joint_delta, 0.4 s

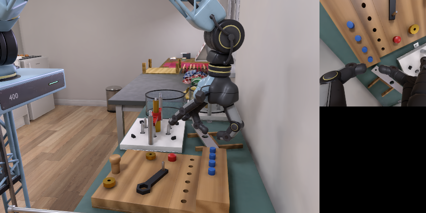R joints 21 46 29 96 -25 48 -130, 755 2 114, -5 4 -100, -85 52 7, 29, tips 0 -28 158, 30 124 157, 0 25 160, -30 123 159. Torso joints 528. Camera 731 -689 406, -18 94 -29, 98 18 -1

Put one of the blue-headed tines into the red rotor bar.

R496514493498492486503499t500500500i500499501m500499500r500502498
